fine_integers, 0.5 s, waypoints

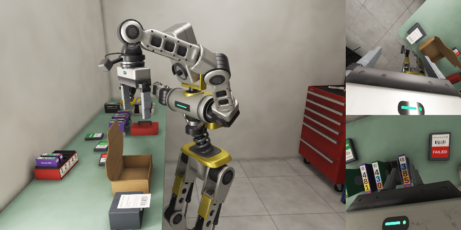R 63 -840 141, 41 -29 -87, -57 -82 0, 34. L 490 277 452, 0 0 -100, 0 -100 0, 110. Base. Camera 771 859 635, -55 -78 -30, -81 58 -3
6339,-84005,14109,27588,-8654,7387,3419,48978,27657,45213,-31397,-5,-35,11000,0,0,0

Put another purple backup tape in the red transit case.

6200,-84045,10127,27587,-8661,7385,3419,48981,27650,45208,-31396,-3,-33,11000,-29,-7,1
